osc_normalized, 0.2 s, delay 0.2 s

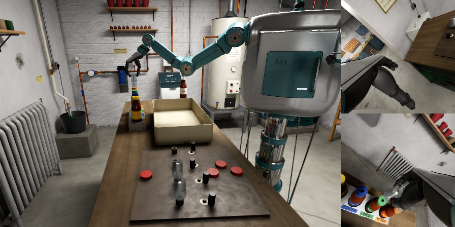R 51 -818 283, 1 1 -100, 37 -93 -1, 27, tips 14 26 124, 24 68 125, 7 68 125. L 436 129 260, 0 0 -100, -100 0 0, 96, tips 15 12 123, 21 -106 124, 4 -106 125. Base. Camera 1066 -166 453, -87 -35 -34, -37 93 -1

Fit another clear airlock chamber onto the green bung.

[0.001, 0.001, -0.002, 0.000, 0.000, 0.000, 0.74, 0.000, 0.000, 0.000, 0.000, 0.000, 0.000, 0.000, 0.000, 0.000, 0.000, 0.000, 0.000, 0.000, 0.000, 0.000, -1.00, 0.000, 0.000, 0.000, 0.000, 0.000, 0.000, 0.000, 0.000, 0.000, 0.000, 0.000, 0.000]
